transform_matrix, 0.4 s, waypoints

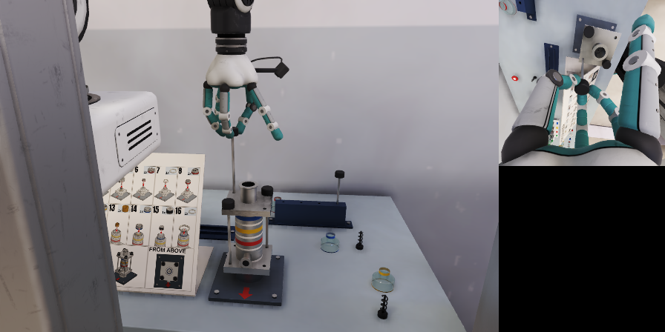R 414 -167 333, 2 2 -100, -72 69 0, 19, tips 0 -17 146, 100 -32 140, 11 14 146, -10 14 147, -89 -29 145. Base. Camera -326 -287 520, 94 11 -34, 11 -99 -1
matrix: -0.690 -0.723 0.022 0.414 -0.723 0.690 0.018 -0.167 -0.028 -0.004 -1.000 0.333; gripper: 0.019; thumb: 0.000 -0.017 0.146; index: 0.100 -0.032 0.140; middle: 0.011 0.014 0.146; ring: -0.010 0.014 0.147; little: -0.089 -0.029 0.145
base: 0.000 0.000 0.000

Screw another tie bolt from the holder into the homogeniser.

matrix: -0.693 -0.721 -0.002 0.414 -0.721 0.693 0.002 -0.167 0.000 0.002 -1.000 0.257; gripper: 0.005; thumb: 0.000 -0.003 0.138; middle: 0.004 0.005 0.140; ring: -0.002 0.002 0.140
